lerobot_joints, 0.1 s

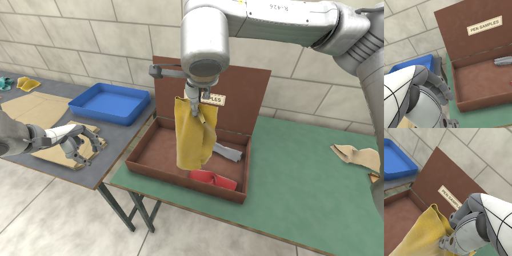R joints 94 50 -63 117 -109 101 -86, 520 -66 1213, 0 0 -100, 98 -17 0, 0, tips 17 41 135, 25 54 136, 9 53 136, -11 46 60. L joints 114 91 -127 126 -107 26 -118, 489 256 1093, -5 -26 -97, -99 17 0, 34, tips 14 -25 134, 26 -76 135, 7 -76 135, -11 -43 71. Torso joints 805. Base. Camera 135 -9 1510, 72 -9 -69, -12 -99 0
{"right_j1.pos": 94.3, "right_j2.pos": 49.6, "right_j3.pos": -62.8, "right_j4.pos": 117.4, "right_j5.pos": -109.2, "right_j6.pos": 101.5, "right_j7.pos": -86.4, "right_grip.pos": 0, "right_thumb_x.pos": 16.9, "right_thumb_y.pos": 40.9, "right_thumb_z.pos": 135.2, "right_index_x.pos": 25.0, "right_index_y.pos": 53.7, "right_index_z.pos": 135.6, "right_middle_x.pos": 8.7, "right_middle_y.pos": 53.2, "right_middle_z.pos": 135.6, "right_ring_x.pos": -10.7, "right_ring_y.pos": 46.3, "right_ring_z.pos": 60.1, "left_j1.pos": 114.0, "left_j2.pos": 90.6, "left_j3.pos": -127.3, "left_j4.pos": 126.3, "left_j5.pos": -107.2, "left_j6.pos": 25.8, "left_j7.pos": -118.0, "left_grip.pos": 33, "left_thumb_x.pos": 14.4, "left_thumb_y.pos": -25.3, "left_thumb_z.pos": 134.4, "left_index_x.pos": 25.6, "left_index_y.pos": -75.9, "left_index_z.pos": 135.3, "left_middle_x.pos": 6.7, "left_middle_y.pos": -75.9, "left_middle_z.pos": 135.4, "left_ring_x.pos": -10.7, "left_ring_y.pos": -43.5, "left_ring_z.pos": 71.2, "t1.pos": 805.1, "forward.pos": 0.0, "left.pos": 0.0, "turn_left.pos": 0.0}

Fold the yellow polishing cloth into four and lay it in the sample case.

{"right_j1.pos": 94.3, "right_j2.pos": 49.6, "right_j3.pos": -62.8, "right_j4.pos": 117.4, "right_j5.pos": -109.2, "right_j6.pos": 101.5, "right_j7.pos": -86.4, "right_grip.pos": 0, "right_thumb_x.pos": 19.9, "right_thumb_y.pos": 65.2, "right_thumb_z.pos": 126.2, "right_index_x.pos": 22.0, "right_index_y.pos": 42.3, "right_index_z.pos": 130.8, "right_middle_x.pos": 5.6, "right_middle_y.pos": 42.0, "right_middle_z.pos": 129.4, "right_ring_x.pos": -10.7, "right_ring_y.pos": 45.5, "right_ring_z.pos": 60.7, "left_j1.pos": 114.0, "left_j2.pos": 90.6, "left_j3.pos": -127.3, "left_j4.pos": 126.3, "left_j5.pos": -107.2, "left_j6.pos": 25.7, "left_j7.pos": -118.0, "left_grip.pos": 33, "left_thumb_x.pos": 14.4, "left_thumb_y.pos": -24.7, "left_thumb_z.pos": 134.7, "left_index_x.pos": 25.9, "left_index_y.pos": -76.2, "left_index_z.pos": 135.7, "left_middle_x.pos": 6.7, "left_middle_y.pos": -75.9, "left_middle_z.pos": 135.4, "left_ring_x.pos": -10.8, "left_ring_y.pos": -43.5, "left_ring_z.pos": 71.3, "t1.pos": 805.1, "forward.pos": 0.0, "left.pos": 0.0, "turn_left.pos": 0.0}
